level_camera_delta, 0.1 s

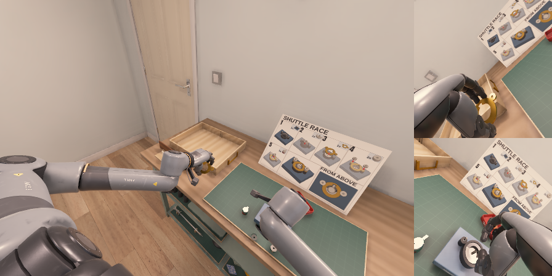R 263 558 314, 0 100 -1, 68 0 74, 5, tips 18 31 108, 25 61 109, 6 43 75, -13 40 66. L -10 513 502, 12 94 33, -65 32 -69, 51, tips 17 -12 124, 27 -80 125, 6 -80 125, -14 -43 57. Camera 1440, 0 57 82, 100 0 0

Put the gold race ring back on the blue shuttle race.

R501495500503499499501t500500500i500500500m500500499r500500500 L502497499499501499485t500488499i500504500m500506499r500499500
